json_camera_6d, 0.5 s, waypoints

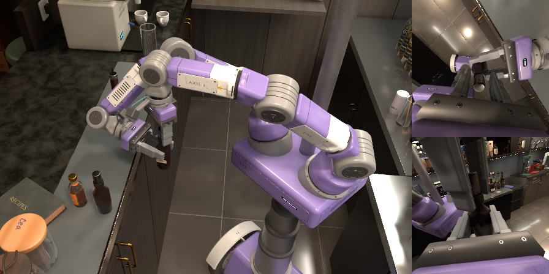R -119 37 1109, 89 41 -21, -44 61 -66, 42. L -124 -4 1076, -2 73 68, -58 -56 59, 42. Camera 890, 2 -73 -68
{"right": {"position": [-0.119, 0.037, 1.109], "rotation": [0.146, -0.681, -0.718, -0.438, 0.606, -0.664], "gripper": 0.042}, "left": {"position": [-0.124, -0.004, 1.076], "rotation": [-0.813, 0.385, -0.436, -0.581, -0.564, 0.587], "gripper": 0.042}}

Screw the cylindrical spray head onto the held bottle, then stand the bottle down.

{"right": {"position": [-0.130, 0.037, 1.107], "rotation": [0.144, -0.677, -0.722, -0.478, 0.592, -0.650], "gripper": 0.032}, "left": {"position": [-0.125, -0.030, 1.026], "rotation": [-0.811, 0.351, -0.468, -0.580, -0.591, 0.561], "gripper": 0.042}}
